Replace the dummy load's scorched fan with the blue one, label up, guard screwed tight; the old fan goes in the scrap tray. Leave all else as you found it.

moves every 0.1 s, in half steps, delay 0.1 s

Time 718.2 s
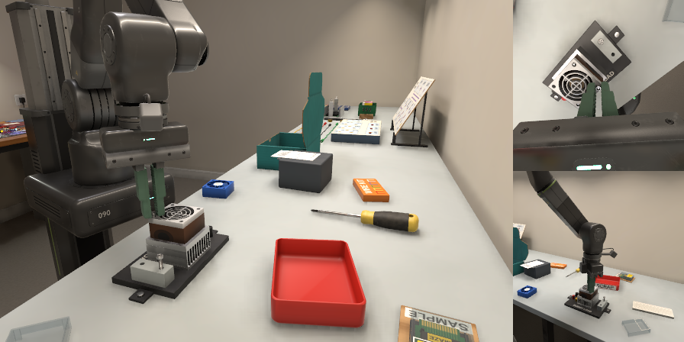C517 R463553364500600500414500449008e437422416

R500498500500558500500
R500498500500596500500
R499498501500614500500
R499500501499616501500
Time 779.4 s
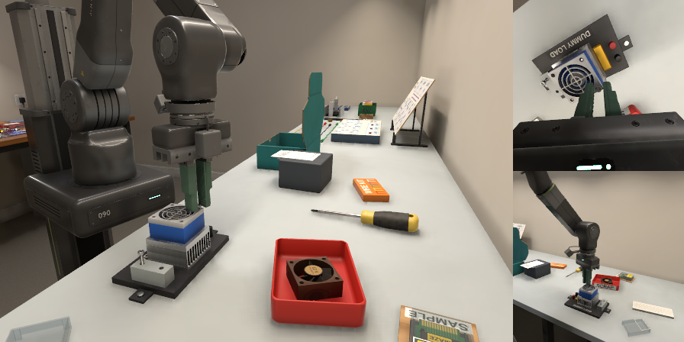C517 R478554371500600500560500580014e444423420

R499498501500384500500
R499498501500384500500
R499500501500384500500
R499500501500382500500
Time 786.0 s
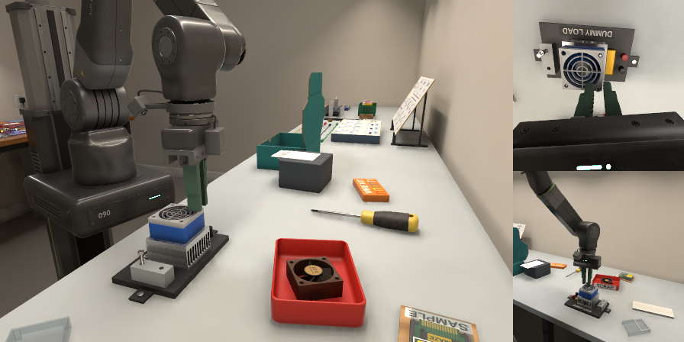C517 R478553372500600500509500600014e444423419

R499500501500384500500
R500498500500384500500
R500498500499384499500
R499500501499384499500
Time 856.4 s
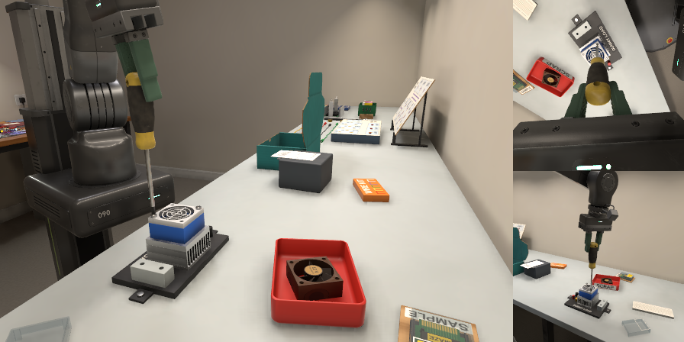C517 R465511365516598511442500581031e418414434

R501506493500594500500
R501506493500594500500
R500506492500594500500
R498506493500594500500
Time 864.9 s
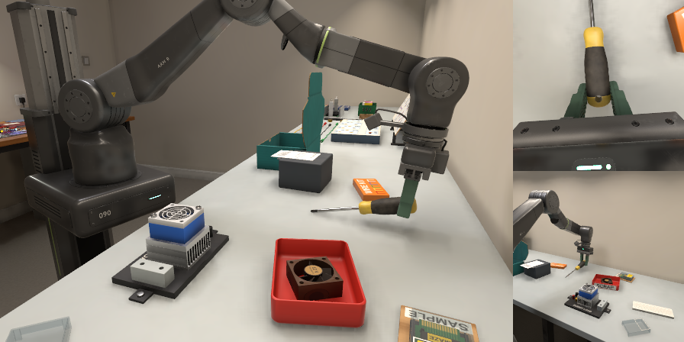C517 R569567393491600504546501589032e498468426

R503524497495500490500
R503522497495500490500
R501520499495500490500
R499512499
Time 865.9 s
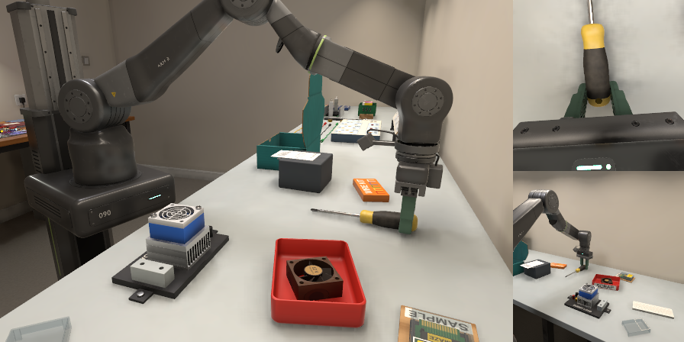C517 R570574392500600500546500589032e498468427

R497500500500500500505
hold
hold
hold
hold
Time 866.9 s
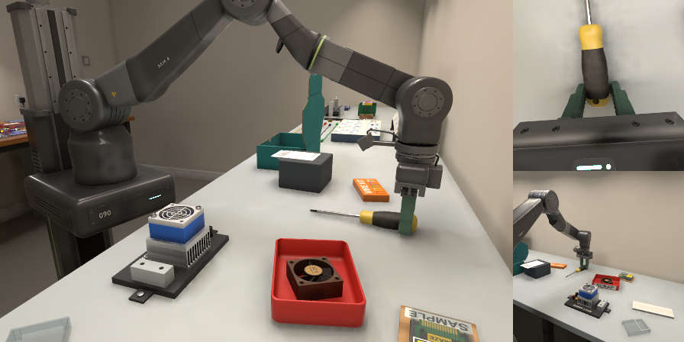C517 R570573392500600500546500589037e498467427

R497444500
R497424500
R497414500
R493408502
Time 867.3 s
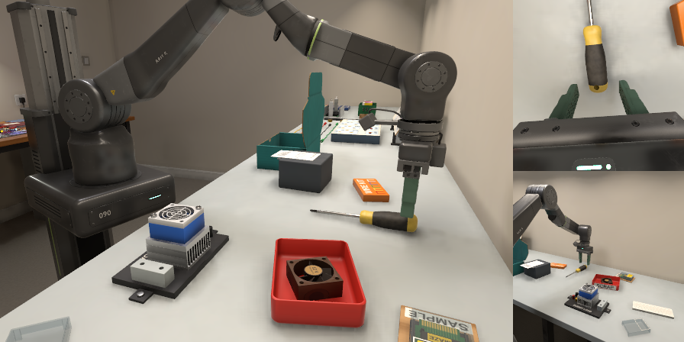C517 R570562392500600500546500589060e495462428

R487408505500500500540
R469418510500500500540
R452430516500500500529
R441440519
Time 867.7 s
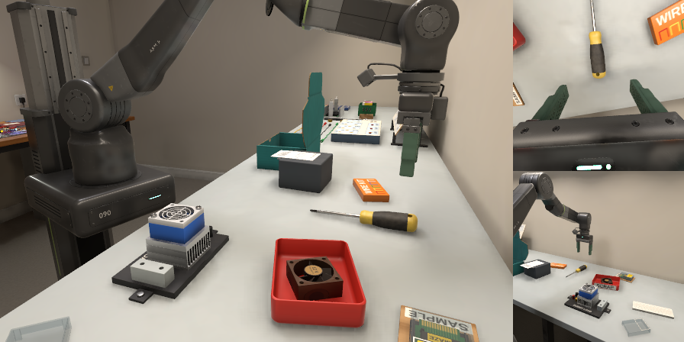C517 R567543393500600500546500589100e488452430

R440452520
R452468516
R469480510
R483490503
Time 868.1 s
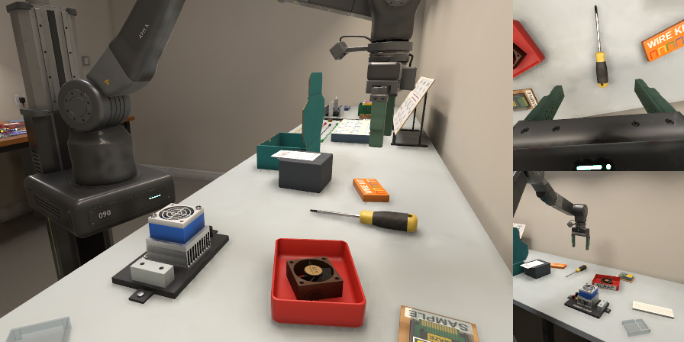C517 R556532397500600499546500589110e477440433

hold
R497498500
hold
hold
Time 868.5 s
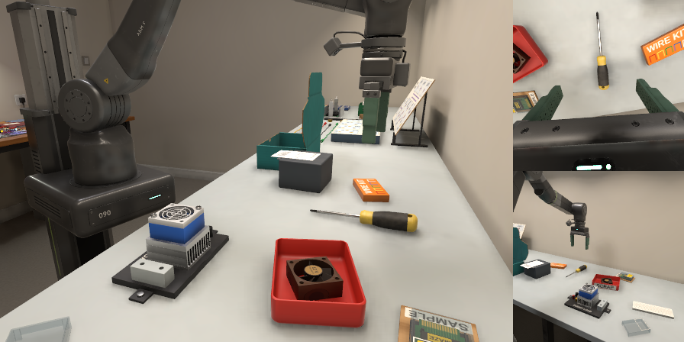C517 R554531398500600500546500589110e475438433

hold
hold
hold
hold
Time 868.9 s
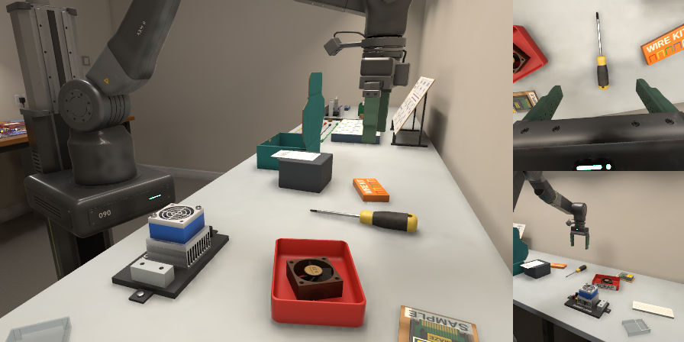C517 R554531398500600500546500589110e475438433

hold
hold
hold
hold
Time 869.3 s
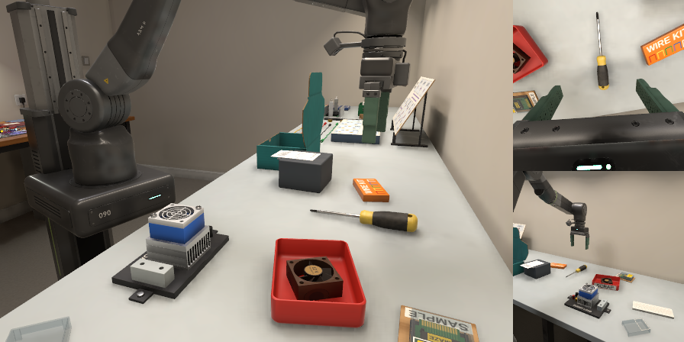C517 R554531398500600500546500589110e475438433

done
